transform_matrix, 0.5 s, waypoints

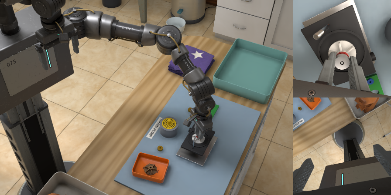R 314 37 1473, 0 0 -100, 0 -100 0, 110. L 592 472 954, 0 0 -100, -95 32 0, 23. Base. Camera 1213 -418 2281, -51 47 -72, 69 73 -1
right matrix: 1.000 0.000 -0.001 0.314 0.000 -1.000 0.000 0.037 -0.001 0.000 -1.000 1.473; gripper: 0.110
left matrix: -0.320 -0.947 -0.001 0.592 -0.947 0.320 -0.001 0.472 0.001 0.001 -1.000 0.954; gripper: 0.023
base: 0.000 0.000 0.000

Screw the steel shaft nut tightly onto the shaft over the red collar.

right matrix: 1.000 0.000 -0.001 0.314 0.000 -1.000 0.000 0.038 -0.001 0.000 -1.000 1.473
left matrix: -0.999 -0.038 -0.002 0.592 -0.038 0.999 0.001 0.472 0.002 0.001 -1.000 0.955; gripper: 0.017
